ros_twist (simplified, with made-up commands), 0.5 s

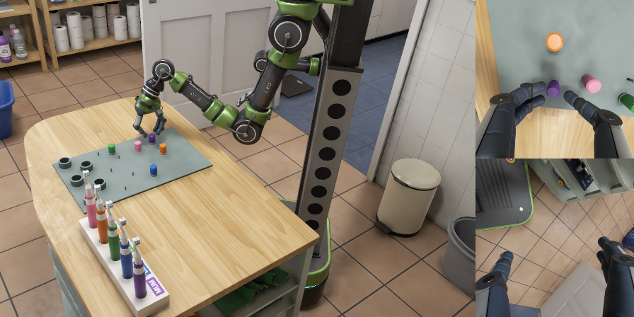R 184 -220 760, 37 0 -93, 93 0 37, 126, tips 0 -75 146, 12 74 147, -12 74 147. L 524 223 879, -4 -3 -100, 73 68 -5, 27, tips 0 23 145, 12 -21 146, -12 -22 146. Base. Camera 103 1579 1806, 6 -80 -59, -99 -12 6

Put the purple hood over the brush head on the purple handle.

right_twist: {linear: {x: 0.000, y: 0.000, z: 0.000}, angular: {x: 0.00, y: 0.00, z: 0.00}}
right_gripper: {position: 0.126}
right_thumb: {thumb_x: 0.000, thumb_y: 0.000, thumb_z: 0.000}
right_index: {index_x: 0.000, index_y: 0.000, index_z: 0.000}
right_middle: {middle_x: 0.000, middle_y: 0.000, middle_z: 0.000}
left_twist: {linear: {x: 0.000, y: 0.000, z: -0.020}, angular: {x: 0.00, y: 0.00, z: 0.00}}
left_gripper: {position: 0.029}
left_thumb: {thumb_x: 0.000, thumb_y: 0.012, thumb_z: 0.004}
left_index: {index_x: 0.000, index_y: -0.011, index_z: 0.004}
left_middle: {middle_x: 0.000, middle_y: -0.009, middle_z: 0.006}
cmd_vel: {linear: {x: 0.000, y: 0.000}, angular: {z: 0.000}}
